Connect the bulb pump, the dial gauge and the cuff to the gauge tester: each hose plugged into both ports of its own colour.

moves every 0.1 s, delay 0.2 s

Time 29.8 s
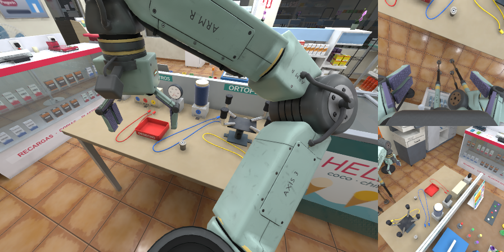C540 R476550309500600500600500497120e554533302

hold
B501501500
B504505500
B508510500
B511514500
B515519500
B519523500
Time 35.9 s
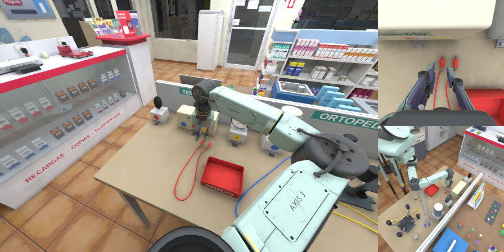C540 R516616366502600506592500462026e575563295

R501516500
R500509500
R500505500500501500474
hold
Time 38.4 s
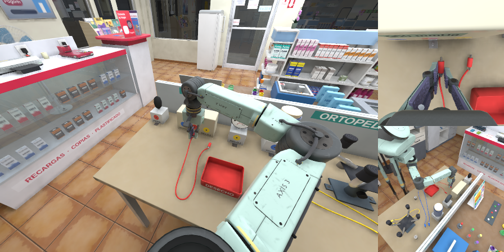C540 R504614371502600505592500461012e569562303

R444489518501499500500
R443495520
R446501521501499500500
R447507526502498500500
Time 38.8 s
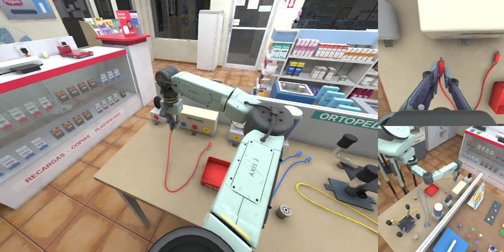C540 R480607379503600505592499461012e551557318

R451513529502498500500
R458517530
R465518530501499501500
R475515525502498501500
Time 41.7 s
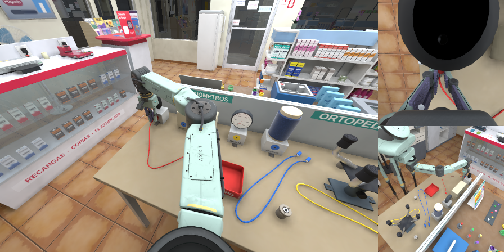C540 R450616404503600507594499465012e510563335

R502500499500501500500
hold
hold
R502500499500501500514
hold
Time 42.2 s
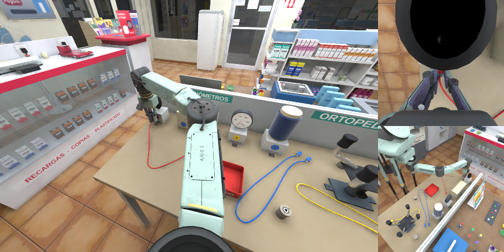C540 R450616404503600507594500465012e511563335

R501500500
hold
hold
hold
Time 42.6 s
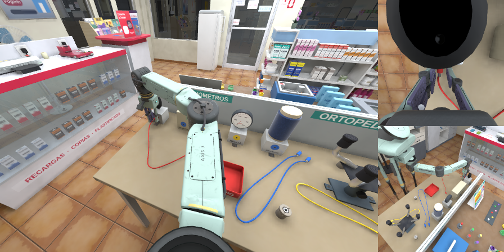C540 R450616404503600507593500464027e511563335

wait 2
R499494497500500500510
R499489491
R506489478499502500500
R516494466499504500500
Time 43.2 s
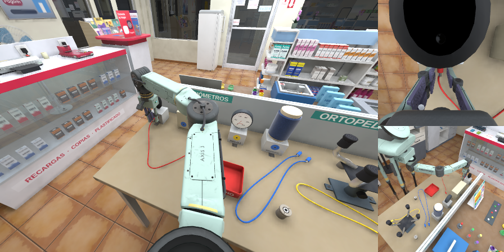C540 R450615403503600507593500464027e511563334

R528498460499508501500
R538499458499511501500
R545500460498512501500
R548499462497512501500
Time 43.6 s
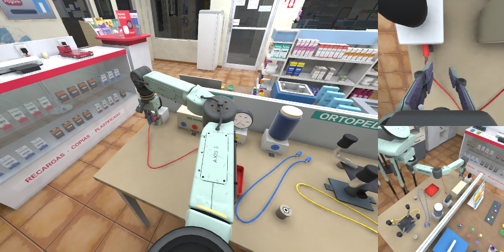C540 R457612391503600507591500458036e526560331

R550498466497512501500
R552498469498512501500
R555498472498512500500
R555498476497512501500
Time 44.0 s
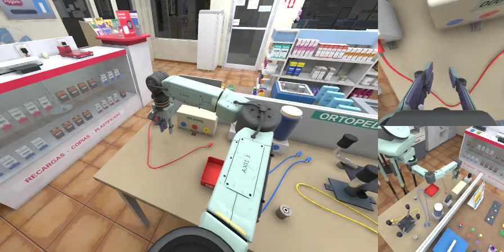C540 R476611375502600505582501443036e548557320

R558500480497512501500
R558500484498511501500
R554501490499509500500
R549503496499506500500
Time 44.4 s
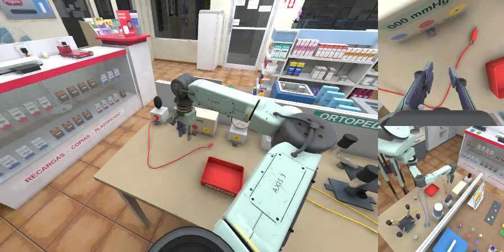C540 R500611364501600502571501430036e567557303

R538504501499503500500
R527504504
R515502504
R507501503
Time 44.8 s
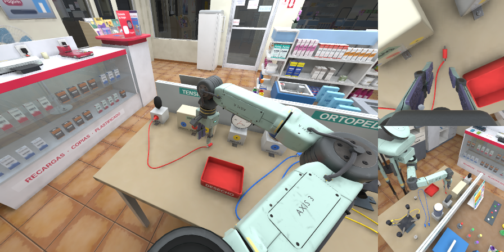C540 R521612362501600501564501423036e577559291

R503501501
hold
hold
hold
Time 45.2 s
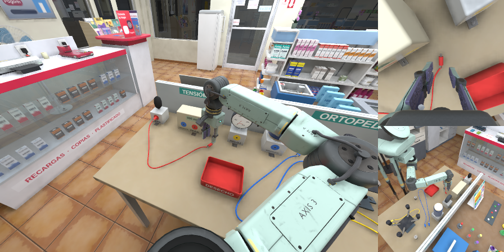C540 R525613363501600501564500423036e578560290

hold
R500504500
R499510500
R499518500500499500500
R499523499
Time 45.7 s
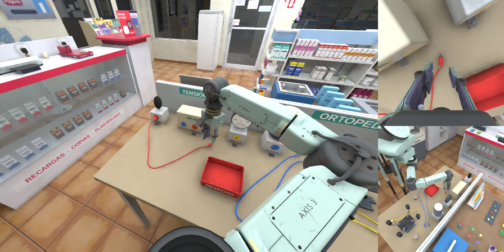C540 R525615363501600501564500423036e578561290

R500522499
R500517500
R500511500
R500505500500500500464
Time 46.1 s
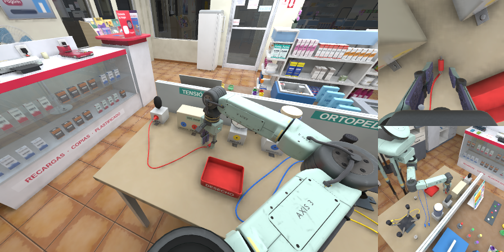C540 R525623363501600501565500424036e578565290

hold
R499500500
hold
hold
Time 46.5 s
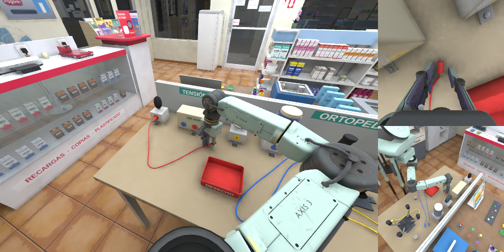C540 R525625363501600501565500424028e579566290

hold
hold
R500498500
R500496499
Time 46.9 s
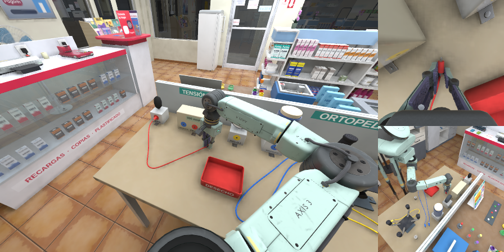C540 R525625363501600501565500424013e579566290

R500492499
R500488500
R500487500
R500490500
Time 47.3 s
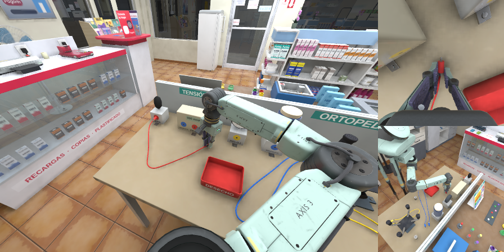C540 R524622362501600501565500424013e579565290

R500495500
hold
hold
R495494501500496500500
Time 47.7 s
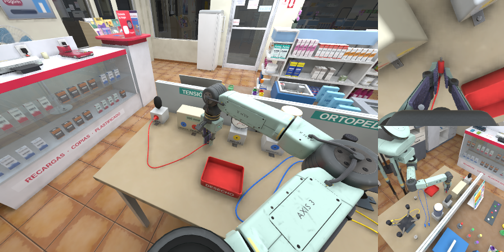C540 R524619362501600501565500424012e578563290

R488487503500490500500
R473481507500483500500
R460481512499477500500
R454489518499474500500
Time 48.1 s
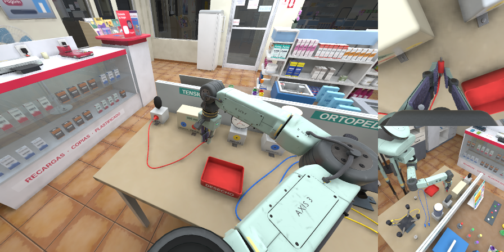C540 R518614364501600501575500434012e575561294

R457501523500475500500
R475510526500483501500
R496513524501493501500
R506509516501498501500
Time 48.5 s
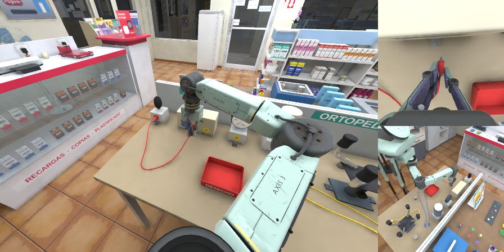C540 R503612372501600500592499461012e566561306

R506505508
hold
hold
hold
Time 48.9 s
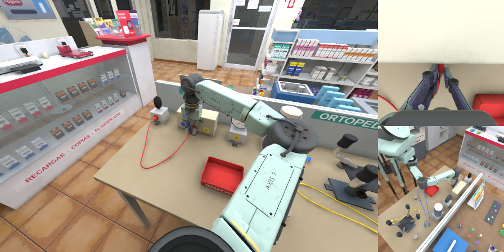C540 R504616378500600500593500464012e563564310

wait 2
R502500503
R504499507
R504499508
R503500508500500499500
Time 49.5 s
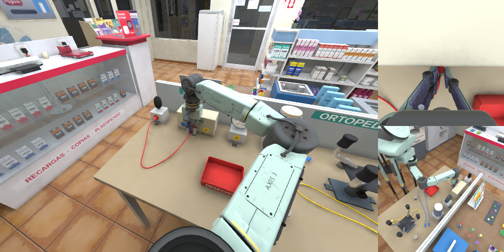C540 R505615378500600500593500464012e563564310

R504500510501500499500
R505500513502500499500
R506500514503500499500
R507500515505500499500
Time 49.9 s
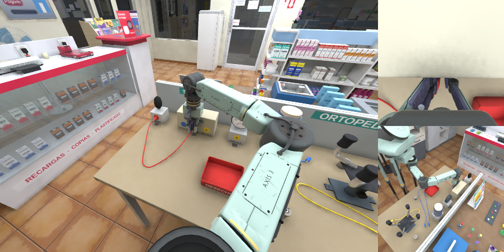C540 R506615381500600499593500464012e562564311

R507500515
R505500511
R504500508503501499500
R502500504502501499500
R501500501
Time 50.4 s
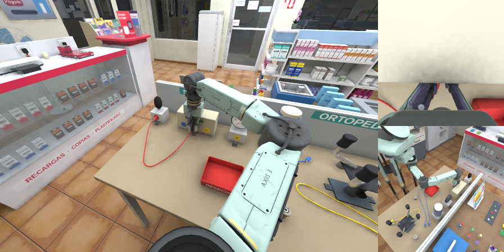C540 R506615383500600500594500465012e561564312

R501500499501501500500
R501500499
hold
hold
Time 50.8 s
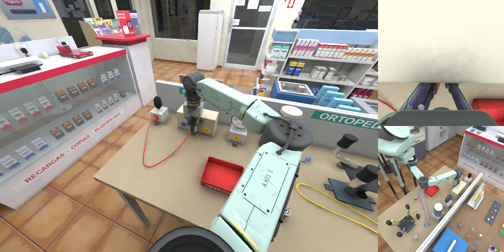C540 R506615382500600500594500465012e561564311

R501500499500501500514
hold
hold
hold
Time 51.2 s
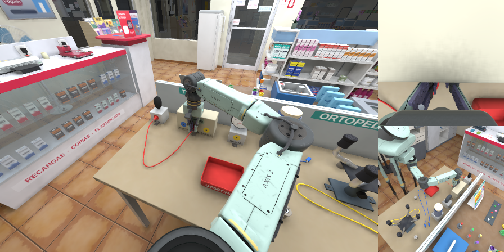C540 R506615382500600500593500464017e562564311

hold
hold
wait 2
R498492497
R498483493
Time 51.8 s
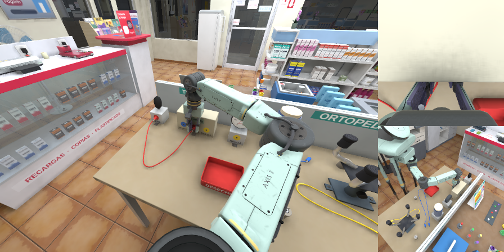C540 R506615382500600501593500464027e562564311

R502469485
R508459478
R518453472499501499500
R528453469499502499500
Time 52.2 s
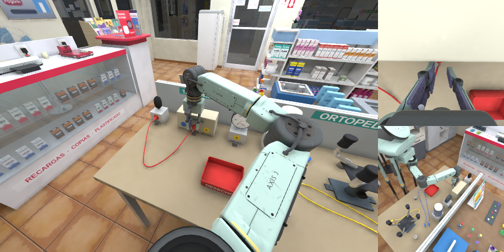C540 R507606378500600501593500464027e563560309

R538458469499503499500
R545465469499503499500
R549471470499504499500
R552476472499506499500
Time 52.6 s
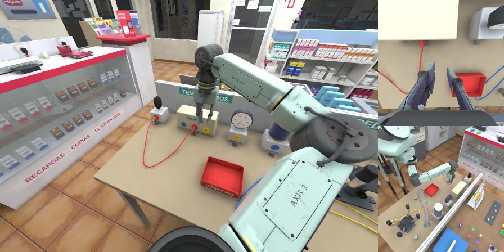C540 R520587365502600501592499461027e570551297

R555480474498507499500e514484456
R558484474498508499500e511484455
R559486475499508499500e511494460
R559489477499509499500e510501466
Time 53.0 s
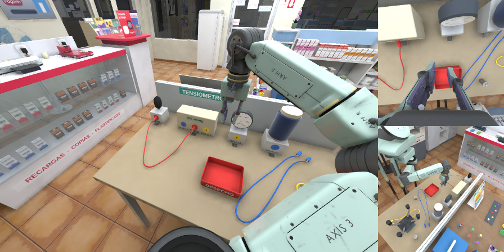C540 R546576351503600499587497451027e579544274

R560492479499510499500e508502470
R562495481500510499500e507503473
R563498484500510500500e506504478
R564502487499511500500e502499483
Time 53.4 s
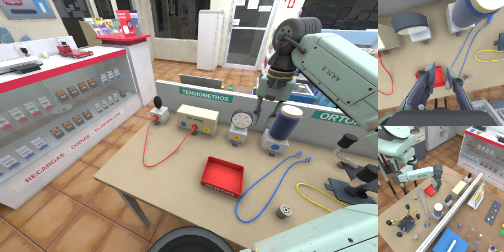C540 R568572343503600498581497441027e582545263

R563506492499512499500e498493490
R564510497499513498500e498496500
R562516504499514497500e500503512
R560524511498515497500
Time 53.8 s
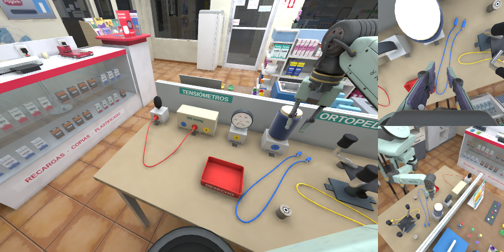C540 R595573338502600497570496429027e583545256

R553533516497515496500
R545540518496514496500
R535545516496512496500
R528549512496511496500
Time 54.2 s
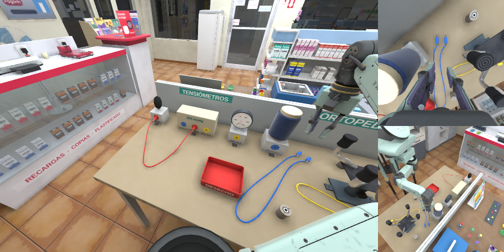C540 R620585342504600492553491415027e583548265

R520546506497508496500
R513539501498505497500
R508530499499503498500
R505520498499502499500
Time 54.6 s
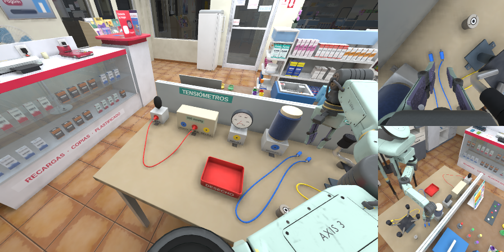C540 R631604345506599486539484409027e583557276

R502510499
R501506500
hold
hold
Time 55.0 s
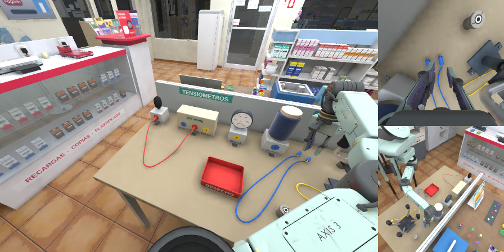C540 R633612344507599484537483409027e584562276

hold
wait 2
R500505499
R500510497
R499518495
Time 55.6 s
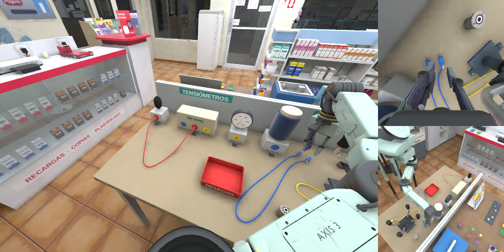C540 R633612344507599484537483409027e584562276

R499522495500501499500
R500522496
R501517497500500500500
R501510498
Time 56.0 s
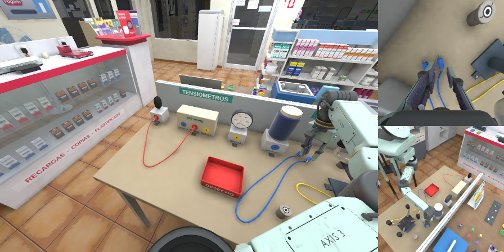C540 R632620342508598484536482408027e586565272

R500505499500500500473
hold
R499501500
R499500500
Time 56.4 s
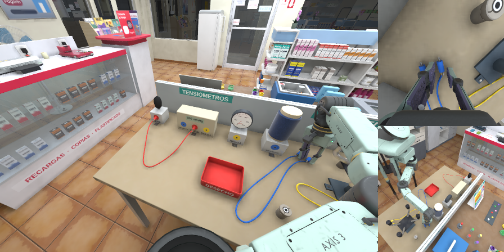C540 R633624342508598484536482408022e587568271

hold
R500499500
R500496501
R499491501
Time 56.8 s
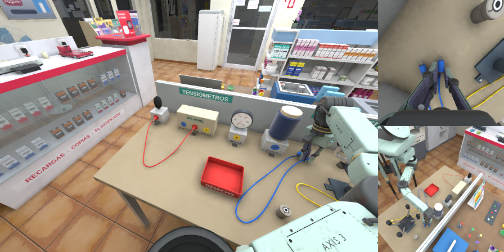C540 R633624342508598484536482408013e587567271

R498488502
R499488502
R500490502
R500494501
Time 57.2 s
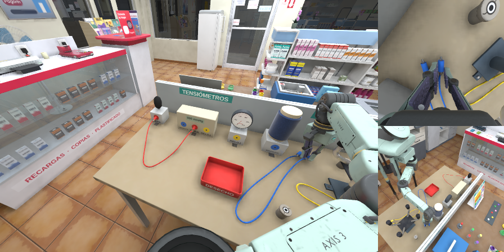C540 R632620342508598484536482408012e587566271

hold
hold
R500494503
R498485507501499501500
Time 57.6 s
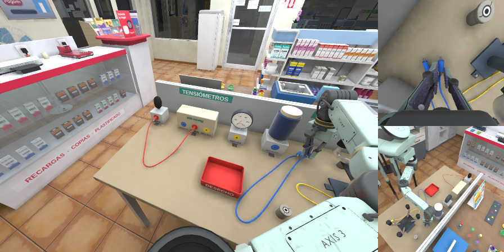C540 R632618343508598484536482408012e586565272

R495471510502497501500
R493458510502496501500
R488449502504494502500
R481446493505492502500
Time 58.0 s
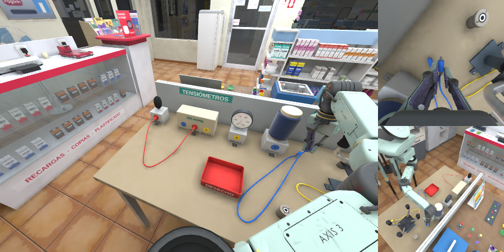C540 R631609346507599486539484409012e585562274

R472451483506491503500
R462459479505490504500
R453468479504490504500
R446476484503490503500
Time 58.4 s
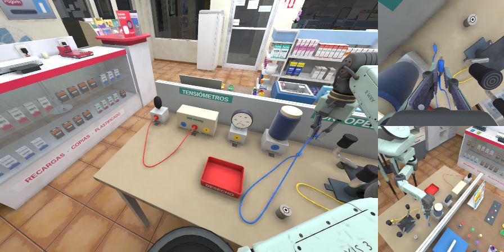C540 R621588342506600495550493414012e584551267

R442485492502491503500
R439491498501491502500
R437495504500491502500
R437497509500491502500
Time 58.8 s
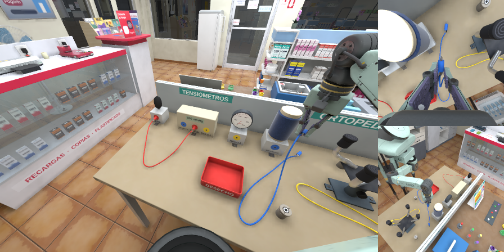C540 R598578337503600500562498421012e584546253

R439500513499491502500
R440502516499491501500
R439504519500490501500
R441505521500491501500
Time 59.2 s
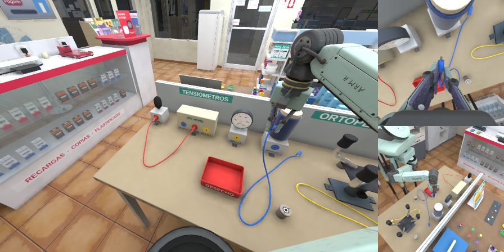C540 R572577341502600500572498430012e583544255

R443507522500491501500e490495532
R444510523500491501500e487495535
R445513523500492501500
R444516524500492501500
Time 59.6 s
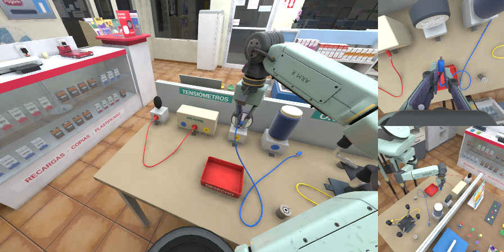C540 R547579350502600500581498441012e580542268

R447520523500493501500
R448523523500493501500
R451527523501494501500
R453531523501495501500
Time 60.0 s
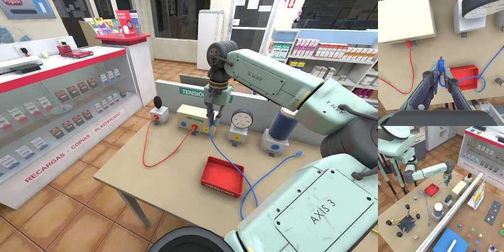C540 R523587360501600499587498451012e573542285

R455535525501496501500
R458536527501496501500
R463535528501496501500
R469531527501496501500
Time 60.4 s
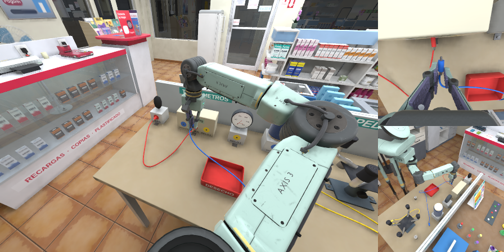C540 R503601371501600499590499457012e564547302

R478523522501496500500
R484517518501497500500
R491509512
R497504506
